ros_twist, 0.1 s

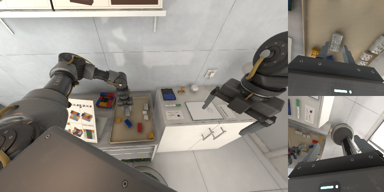R 381 -146 404, 0 0 -100, -51 -86 0, 110. L 483 331 50, 0 -1 -100, 52 -85 0, 42. Base. Camera 124 31 686, 63 27 -73, 39 -92 0

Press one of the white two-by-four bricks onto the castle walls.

right_twist: {linear: {x: 0.000, y: 0.000, z: 0.000}, angular: {x: 0.00, y: 0.00, z: 0.00}}
right_gripper: {position: 0.110}
left_twist: {linear: {x: 0.001, y: -0.001, z: -0.036}, angular: {x: 0.00, y: 0.00, z: -0.05}}
left_gripper: {position: 0.042}
cmd_vel: {linear: {x: 0.000, y: 0.000}, angular: {z: 0.00}}
